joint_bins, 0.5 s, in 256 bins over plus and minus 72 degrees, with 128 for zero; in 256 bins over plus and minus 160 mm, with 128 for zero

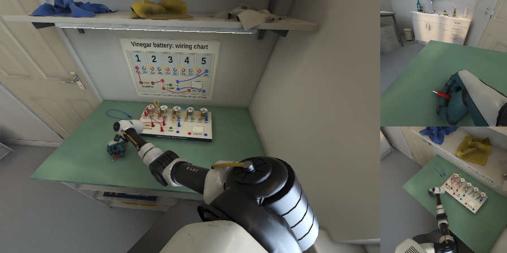R joints 45 -5 52 37 -74 -23, 609 -34 847, -25 41 -87, 85 52 0, 3, tips 18 33 106, 18 58 108, 6 44 74, -10 41 66, -22 39 59. Torso joints 380. Base. Head -45 45. Camera 59 -60 1483, 49 -50 -72, -71 -71 1

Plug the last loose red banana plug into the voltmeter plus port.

127 128 130 128 127 129 1 129 135 123 129 122 122 128 128 125 128 128 125 128 129 126 128 128 128 128 128 128
